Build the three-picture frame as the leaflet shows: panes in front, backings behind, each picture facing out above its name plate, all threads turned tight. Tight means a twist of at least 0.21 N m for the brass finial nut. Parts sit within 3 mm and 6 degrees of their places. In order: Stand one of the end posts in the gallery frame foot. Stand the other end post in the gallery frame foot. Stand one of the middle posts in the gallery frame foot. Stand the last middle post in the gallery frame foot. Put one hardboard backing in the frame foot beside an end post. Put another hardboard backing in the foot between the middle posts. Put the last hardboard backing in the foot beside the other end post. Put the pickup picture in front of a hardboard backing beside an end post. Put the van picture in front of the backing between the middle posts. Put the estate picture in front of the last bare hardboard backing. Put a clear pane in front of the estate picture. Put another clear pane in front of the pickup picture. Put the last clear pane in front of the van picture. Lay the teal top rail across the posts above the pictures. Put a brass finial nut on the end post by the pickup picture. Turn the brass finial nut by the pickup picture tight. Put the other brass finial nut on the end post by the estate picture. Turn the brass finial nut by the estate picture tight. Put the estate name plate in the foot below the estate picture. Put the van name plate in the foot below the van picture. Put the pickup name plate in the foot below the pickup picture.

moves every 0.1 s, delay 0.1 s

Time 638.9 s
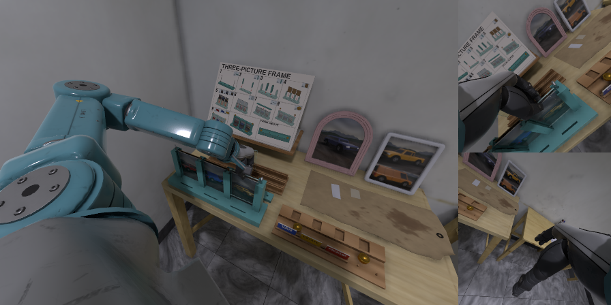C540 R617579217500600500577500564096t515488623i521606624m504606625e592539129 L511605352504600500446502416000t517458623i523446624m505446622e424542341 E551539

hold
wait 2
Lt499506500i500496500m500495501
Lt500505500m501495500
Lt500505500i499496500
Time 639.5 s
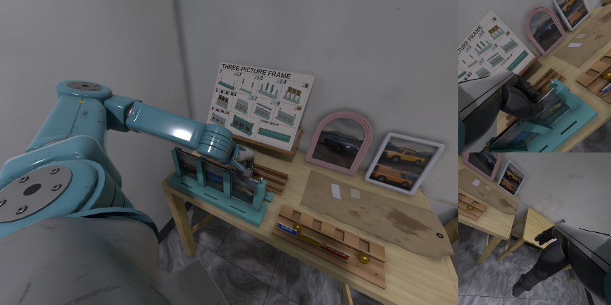C539 R617579217500600500577500564096t515488623i521606624m504606625e592539129 L511607352504600500446502416000t517459623i523445624m505446622e424542341 E551539

L500500500500500501500t500507500i500496500m500495501
Lt498510501m499497502
Lt497512502i499500501m499500502
Lt497509501i499503500m499501501
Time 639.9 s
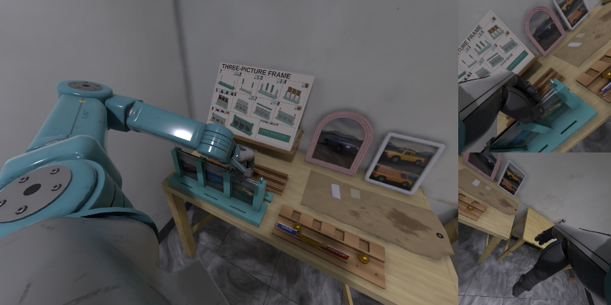C539 R617579217500600500577500564096t515488623i521606624m504606625e592539129 L511607352503600500446502416012t517467623i523440624m506440623e425542341 E551539

Li499503500m499502501
Li500500501m499502501
Li500499501m499501501
Lm499499502
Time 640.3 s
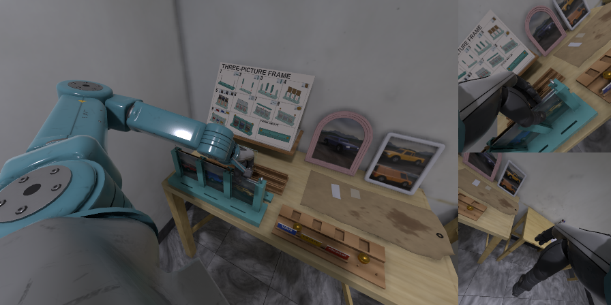C539 R617579217500600500577500564096t515488623i521606624m504606625e592539129 L511607352503600500446502416019t514476624i522442624m504442624e425542341 E551539

Lm499496502
Lm500495502
L499494502t501495500i500499500m501497500
L497483506t501495501
